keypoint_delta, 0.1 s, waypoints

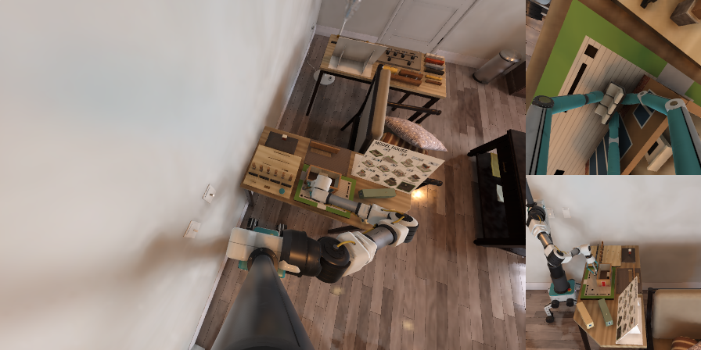R 334 1177 351, 6 98 18, 33 -19 92, 25, tips 0 -23 199, 13 9 198, -15 9 198. Base. Camera 1212, 0 93 36, 100 1 0

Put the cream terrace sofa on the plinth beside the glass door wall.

R499503500500500494503499503t500499500i502502500m499501500 B500500500
